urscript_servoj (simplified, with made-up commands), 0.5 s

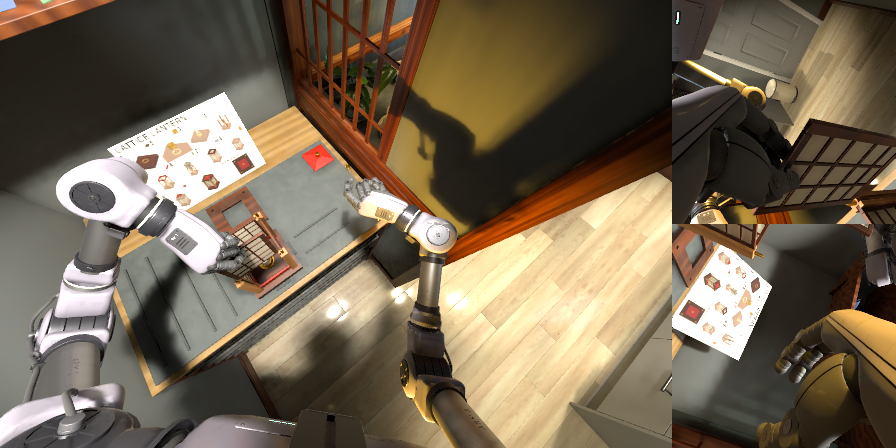R joints 8 -3 100 -110 63 36, 540 -21 353, 91 36 -22, -34 93 11, 50, tips 15 14 124, 23 79 125, 5 79 125, -11 40 66, -27 38 60. L joints 14 49 120 -75 107 78, 309 234 406, 31 -32 -89, 75 66 2, 0, tips 15 -41 124, 21 -56 125, 5 -55 125, -12 -42 56, -28 -41 51. Torso joints 642. Base. Camera 216 7 879, 36 5 -93, 13 -99 0
right: servoj([0.1355, -0.0522, 1.7415, -1.9196, 1.0971, 0.6279])
right: rq_move(123)
right: set_thumb([0.015, 0.014, 0.124])
right: set_index([0.023, 0.079, 0.125])
right: set_middle([0.005, 0.079, 0.125])
right: set_ring([-0.011, 0.040, 0.066])
right: set_little([-0.027, 0.038, 0.060])
left: servoj([0.2390, 0.8538, 2.1011, -1.3162, 1.8674, 1.3624])
left: rq_move(255)
left: set_thumb([0.015, -0.041, 0.124])
left: set_index([0.021, -0.056, 0.125])
left: set_middle([0.005, -0.055, 0.125])
left: set_ring([-0.012, -0.042, 0.056])
left: set_little([-0.028, -0.041, 0.051])
set_torso([0.642])
set_base([0.000, 0.000, 0.0000])

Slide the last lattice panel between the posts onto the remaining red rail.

right: set_index([0.024, 0.079, 0.125])
right: set_ring([-0.012, 0.040, 0.065])
right: set_little([-0.027, 0.038, 0.059])
left: servoj([0.1643, 0.8765, 2.0889, -1.3333, 1.8113, 1.2839])
left: set_thumb([0.018, -0.065, 0.113])
left: set_index([0.020, -0.039, 0.117])
left: set_middle([0.005, -0.039, 0.116])
left: set_ring([-0.012, -0.043, 0.056])
set_base([0.000, 0.000, -0.0002])
